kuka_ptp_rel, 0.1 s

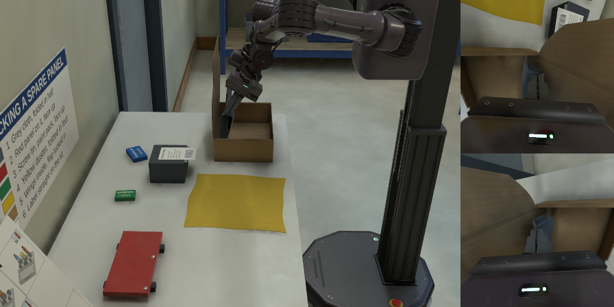R joints 107 39 -121 112 -57 -23 69, 536 -155 972, 48 -1 -88, -88 0 -48, 2. L joints 106 19 -119 105 -61 -20 84, 536 53 972, 48 0 -88, 88 0 48, 2. Torso joints 781. Base. Camera 472 1636 1714, 3 -87 -50, -100 -4 0

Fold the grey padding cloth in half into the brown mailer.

R: PTP_REL {A1 -2.18, A2 -0.91, A3 -0.89, A4 -1.80, A5 2.32, A6 -1.23, A7 -1.21}
R: GRIP(0.0)
L: PTP_REL {A1 -1.89, A2 -0.75, A3 -1.31, A4 -1.75, A5 2.03, A6 -1.17, A7 -1.07}
L: GRIP(0.0)
